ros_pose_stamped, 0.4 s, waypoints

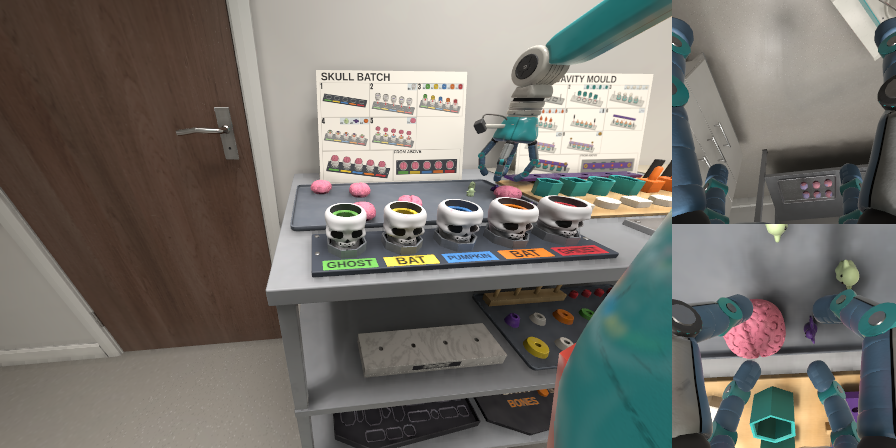R 283 -721 60, 1 0 -100, 9 -100 0, 54, tips 0 -35 123, 33 0 123, 0 33 123, -33 0 123. L 396 370 265, 0 0 -100, 0 -100 0, 126, tips 0 73 123, 73 0 123, 0 -73 123, -73 0 123. Base. Head -41 29. Camera 144 -60 213, 66 -58 -48, -66 -75 0
right_pose: {position: {x: 0.2826, y: -0.7206, z: 0.0595}, orientation: {x: -0.999, y: -0.046, z: -0.003, w: 0.001}}
right_gripper: {position: 0.0542}
right_thumb: {thumb_x: 0.0000, thumb_y: -0.0345, thumb_z: 0.1230}
right_index: {index_x: 0.0329, index_y: 0.0000, index_z: 0.1234}
right_middle: {middle_x: 0.0000, middle_y: 0.0330, middle_z: 0.1234}
right_ring: {ring_x: -0.0328, ring_y: 0.0000, ring_z: 0.1233}
left_pose: {position: {x: 0.3958, y: 0.3701, z: 0.2653}, orientation: {x: 1.000, y: 0.001, z: -0.001, w: 0.000}}
left_gripper: {position: 0.1261}
left_thumb: {thumb_x: 0.0000, thumb_y: 0.0727, thumb_z: 0.1231}
left_index: {index_x: 0.0728, index_y: 0.0000, index_z: 0.1231}
left_middle: {middle_x: 0.0000, middle_y: -0.0728, middle_z: 0.1231}
left_ring: {ring_x: -0.0728, ring_y: 0.0000, ring_z: 0.1231}
base: {forward: 0.0000, left: 0.0000, turn_left: 0.000}
head: {pan: -0.722, tilt: 0.498}

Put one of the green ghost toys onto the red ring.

right_pose: {position: {x: 0.2548, y: -0.7169, z: 0.0593}, orientation: {x: -1.000, y: 0.024, z: -0.002, w: 0.003}}
right_gripper: {position: 0.0620}
right_thumb: {thumb_x: 0.0000, thumb_y: -0.0378, thumb_z: 0.1228}
right_index: {index_x: 0.0379, index_y: 0.0000, index_z: 0.1234}
right_middle: {middle_x: 0.0000, middle_y: 0.0380, middle_z: 0.1234}
right_ring: {ring_x: -0.0376, ring_y: 0.0000, ring_z: 0.1231}
left_pose: {position: {x: 0.3959, y: 0.3703, z: 0.2653}, orientation: {x: 1.000, y: 0.001, z: -0.001, w: 0.001}}
base: {forward: 0.0001, left: 0.0000, turn_left: 0.000}
